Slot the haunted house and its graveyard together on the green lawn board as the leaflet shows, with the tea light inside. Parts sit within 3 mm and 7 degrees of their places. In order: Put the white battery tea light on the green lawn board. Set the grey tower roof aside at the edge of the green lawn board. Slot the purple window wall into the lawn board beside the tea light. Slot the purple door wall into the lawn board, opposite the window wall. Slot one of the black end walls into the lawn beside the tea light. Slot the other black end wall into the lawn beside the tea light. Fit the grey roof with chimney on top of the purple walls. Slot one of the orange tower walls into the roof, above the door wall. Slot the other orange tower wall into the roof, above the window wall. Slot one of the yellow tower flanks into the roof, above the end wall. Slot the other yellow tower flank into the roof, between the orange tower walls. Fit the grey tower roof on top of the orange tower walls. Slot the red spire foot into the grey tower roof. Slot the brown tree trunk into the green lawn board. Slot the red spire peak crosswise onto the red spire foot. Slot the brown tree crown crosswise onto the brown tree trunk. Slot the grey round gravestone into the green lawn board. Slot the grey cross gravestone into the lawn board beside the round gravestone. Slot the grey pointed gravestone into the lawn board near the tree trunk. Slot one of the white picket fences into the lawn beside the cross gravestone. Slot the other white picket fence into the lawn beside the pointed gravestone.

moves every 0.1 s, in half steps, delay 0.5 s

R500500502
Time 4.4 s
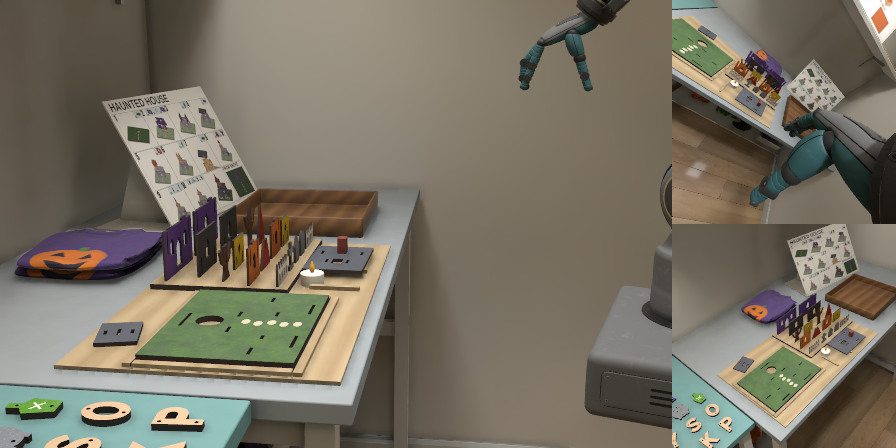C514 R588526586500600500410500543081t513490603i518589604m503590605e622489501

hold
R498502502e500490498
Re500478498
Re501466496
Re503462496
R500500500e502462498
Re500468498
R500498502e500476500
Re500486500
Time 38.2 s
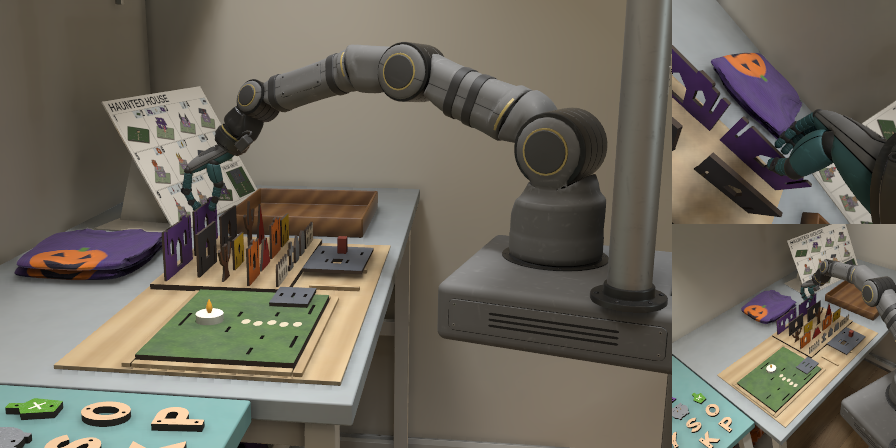C514 R440582622500600501401499516016t512525605i517553605m503554605e530521577

Rt500506500
Rt500506500i500495500m500495500
Rt500505500i500495500m500495500
Rt500505500i500495500m500495500
R502498500t500502500i500494500m500495500
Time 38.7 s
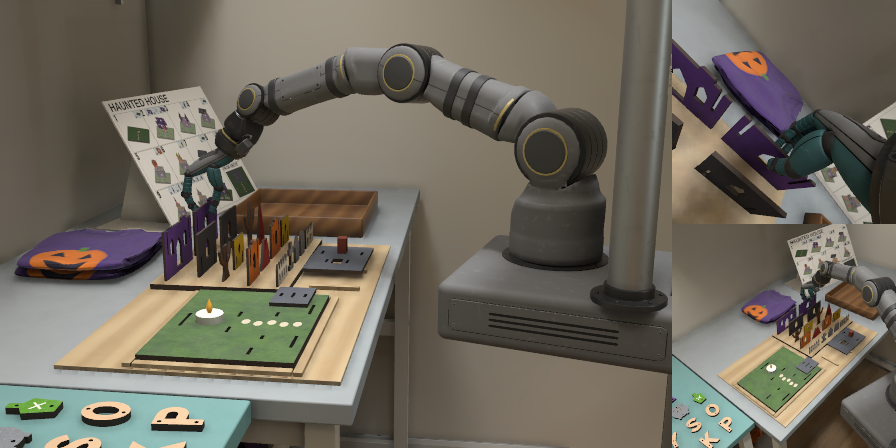C514 R440583622499600501401499516015t512526605i517553605m503553605e530521577

R502488500t501505498i500498499m500500499
R500480500t501509497i500497498m500499499
R500470500i500497498m500500499
R500470500t501511497i500495498m500496499
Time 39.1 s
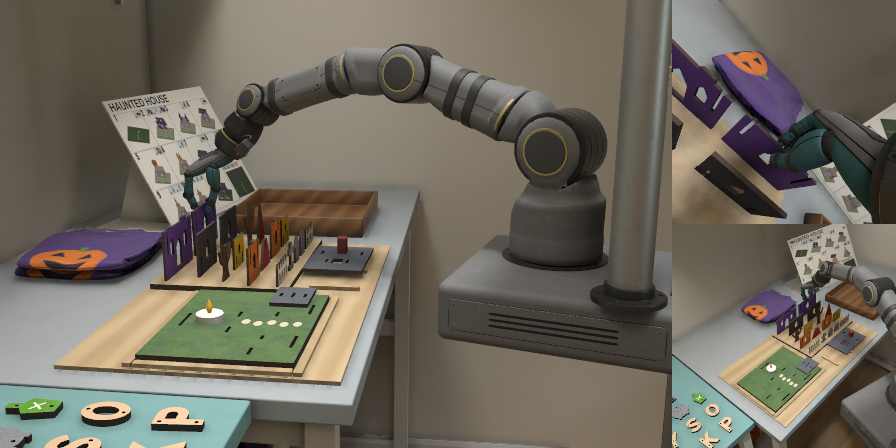C514 R440583622499600501401499516003t513532605i517548606m503548605e530521577

R502478500i500496498
hold
hold
hold
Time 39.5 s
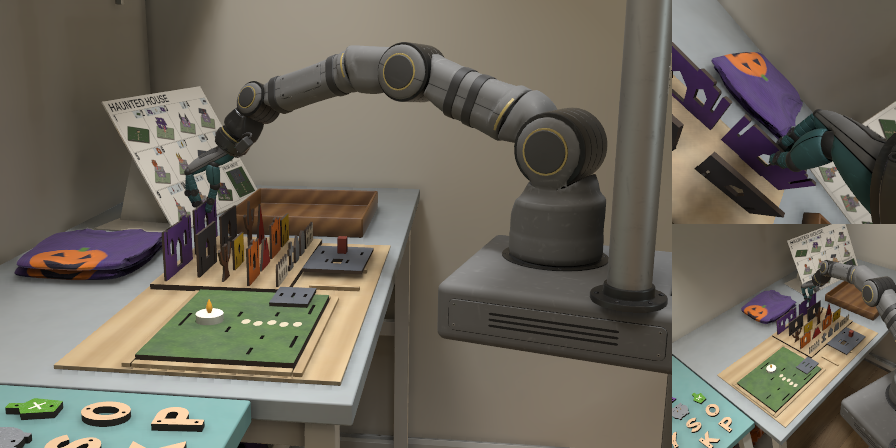C514 R440582622499600501401499516001t513532605i517545606m503546605e530521577

hold
hold
hold
hold
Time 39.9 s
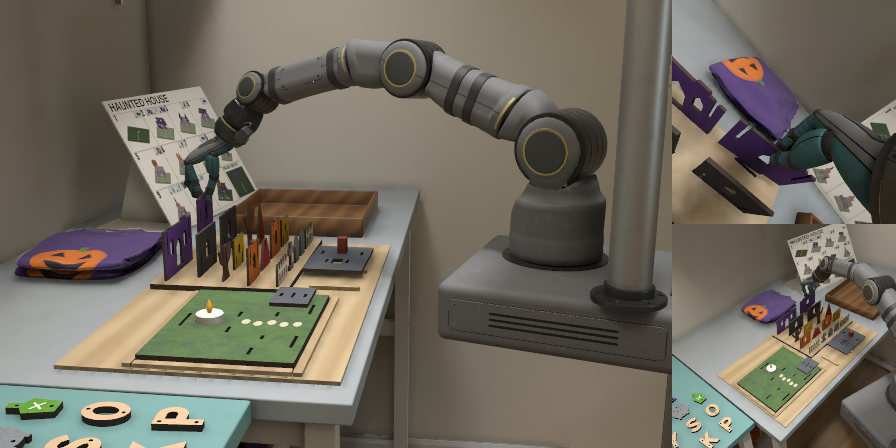C514 R440578622499600501401499516000t512532605i518543606m503546606e531519577

hold
R500484500
R500466500
R500438500
R502418500
R501398496
R501394484
R502420449499502496500
R505458413499504494500
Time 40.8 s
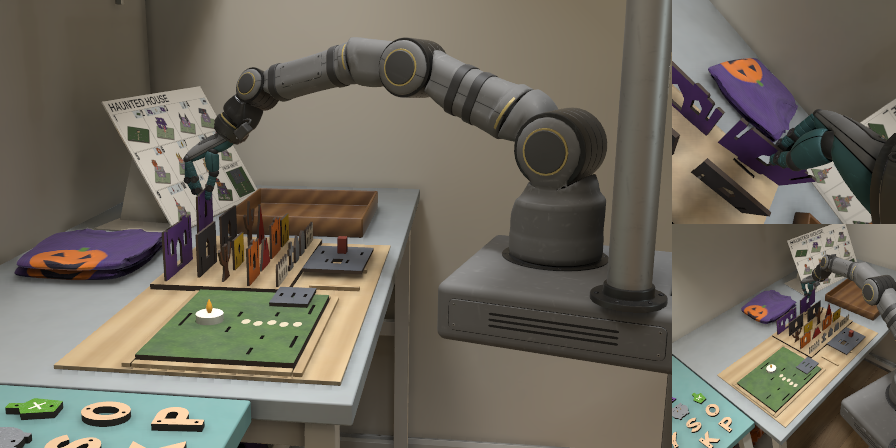C514 R440575622500600501401499516000t512532605i518543606m503546606e531519576

R505492389499504494500
R507508381499504494500
R505516379500504492500
R505518379500504492500
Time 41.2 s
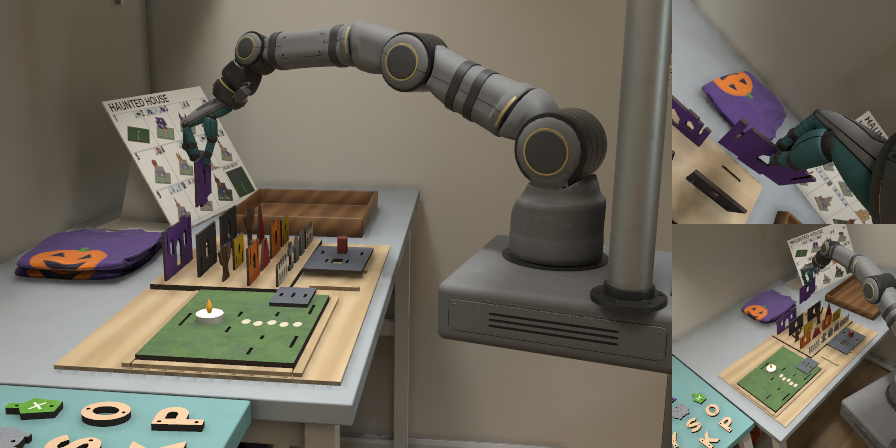C514 R440559621499600501401499516000t512532605i518543606m503546606e531516575

R505518379500504492500
R507518381498504491500
R505518381498504491500
R505518381500504492500
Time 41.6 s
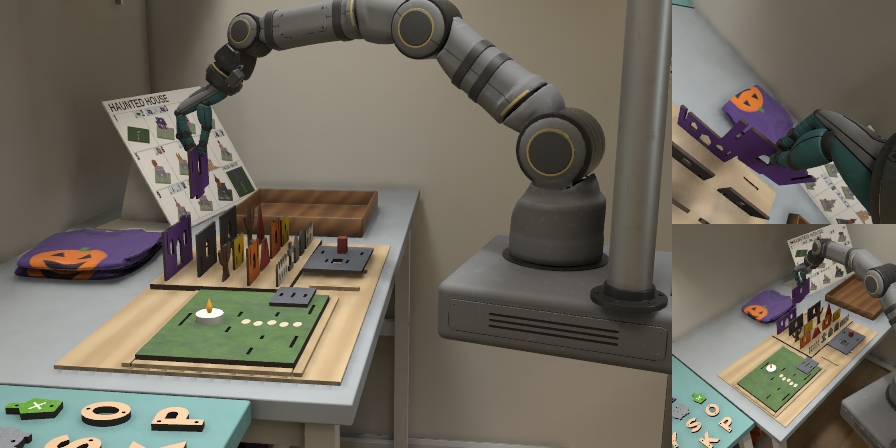C514 R441554603503600500402503518000t512532605i518543606m503546606e535502564

R505518379500504492500
R505518381499504494500
R505518381499504494500
R505518381500502492500
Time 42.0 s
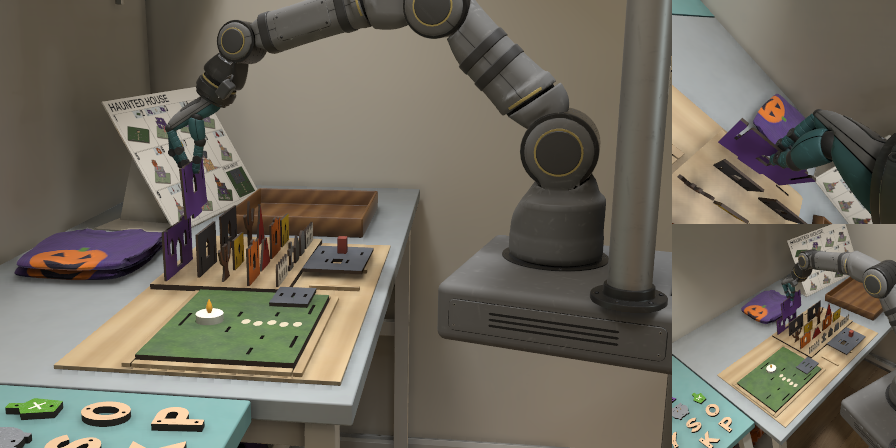C514 R442558580508600500403508521000t512532605i518543606m503546606e537496553

R505518381500502492500
R504522385500504492500
R504534395499504494500
R505546411499504496500t503511497
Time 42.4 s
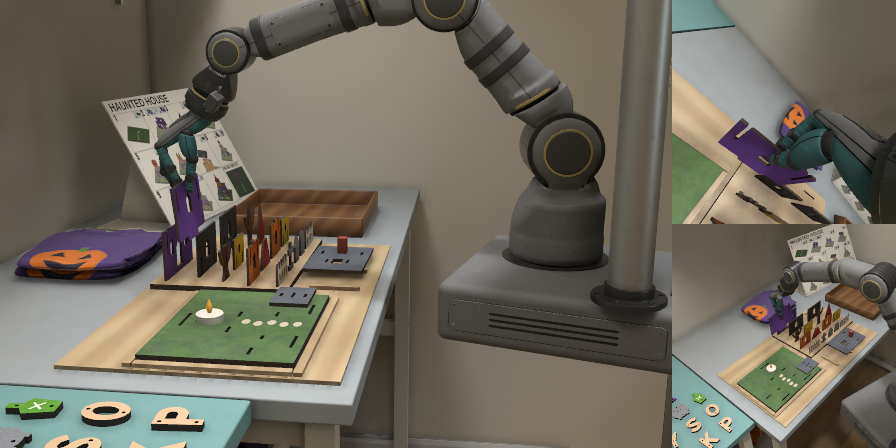C514 R443561557513599499404512524000t512532605i518543606m503546606e538493543

R504558446
R503560476
R499550496
R498536502
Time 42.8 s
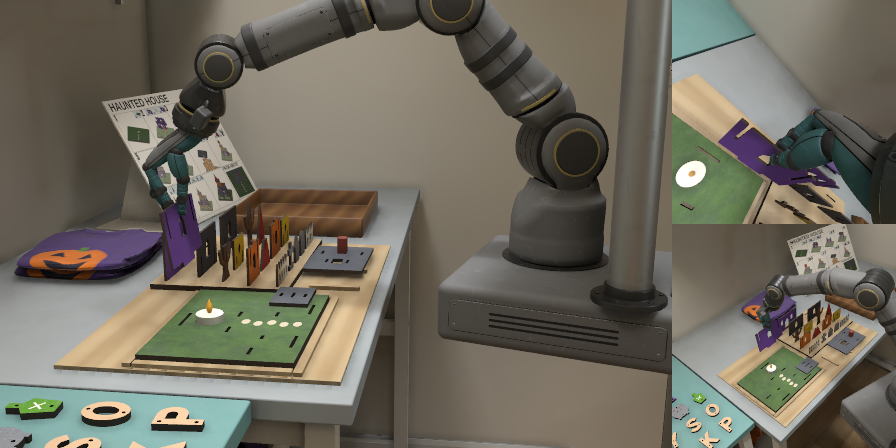C514 R443565535517598499405517525000t512532605i518543606m503546606e537495534

hold
R499506504
hold
hold
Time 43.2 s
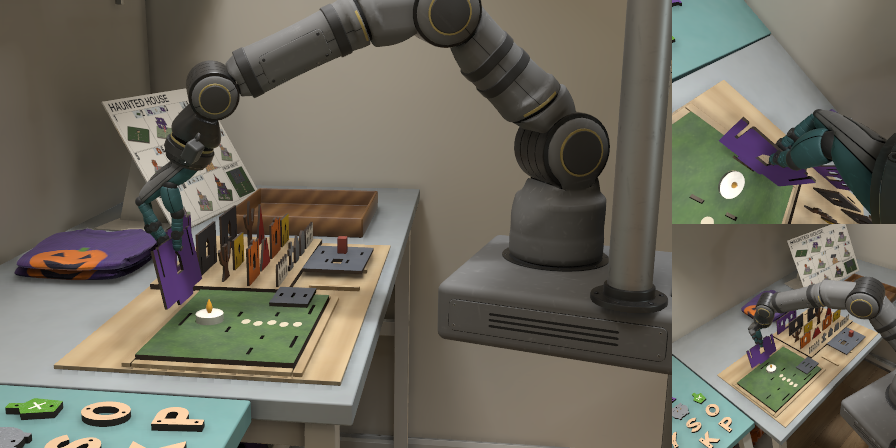C514 R444575523520598498406519527000t513532606i518544606m503545606e534498528

hold
hold
hold
hold
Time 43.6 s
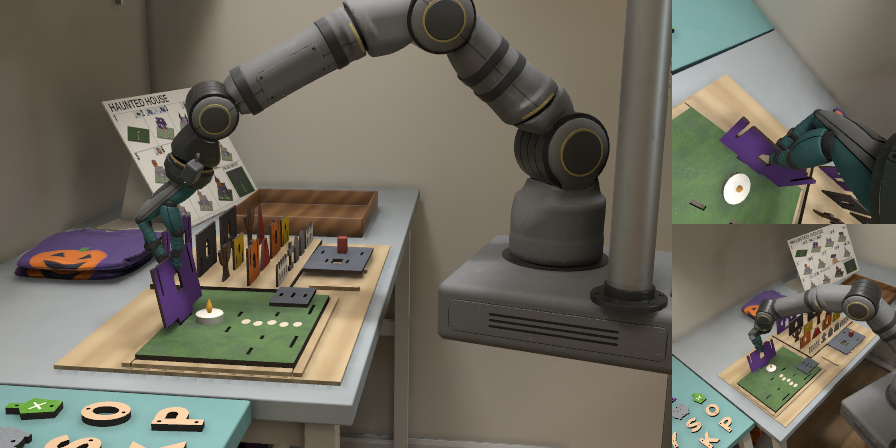C514 R444580523519598498406519527000t513532606i518544606m503545606e533500528

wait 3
R501498504498494500500
R501498504496488499500
R501498504496490499500
R502500500496494499500
hold
